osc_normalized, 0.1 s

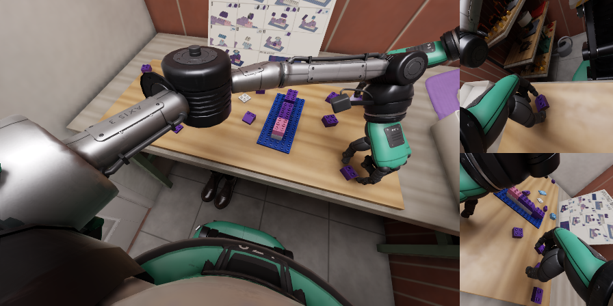R 576 -254 94, 1 0 -100, 14 99 0, 32, tips 15 14 124, 15 79 125, 6 43 74, -10 40 66, -22 39 59. L 368 -221 40, 0 1 -100, 84 55 0, 24, tips 15 -20 124, 15 -74 125, 6 -44 74, -10 -40 66, -21 -39 59. Base. Camera 141 19 421, 46 16 -87, 25 -97 -4

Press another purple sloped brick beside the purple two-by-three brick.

[0.000, 0.000, 0.000, 0.000, 0.000, 0.000, 0.35, 0.000, 0.000, 0.000, 0.000, 0.000, 0.000, 0.000, 0.000, 0.000, 0.000, 0.000, 0.000, 0.000, 0.000, 0.000, 0.000, 0.000, 0.000, 0.000, 0.000, 0.000, 0.60, 0.000, -0.010, 0.000, 0.001, 0.009, 0.000, 0.000, 0.000, 0.000, 0.000, 0.000, 0.000, 0.000, 0.000, 0.000, 0.000, 0.000, 0.000]
